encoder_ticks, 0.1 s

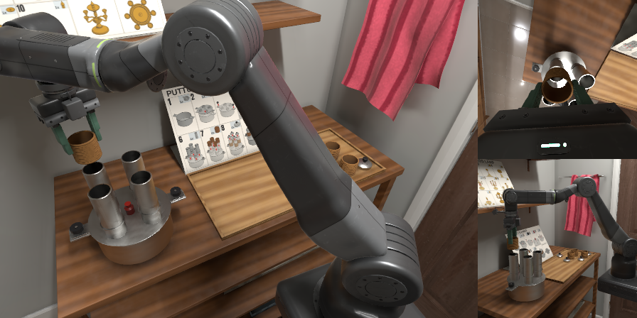R joints -52 46 43 0 91 23, 504 465 320, 0 0 -100, 49 -87 0, 58. Torso joints 494. Base. Camera -124 322 703, 73 -27 -63, -35 -94 -1
1455,2575,2532,2047,3085,2309,58,494,0,0,2048

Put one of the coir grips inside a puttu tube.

1452,2583,2549,2048,3058,2312,45,494,0,0,2048
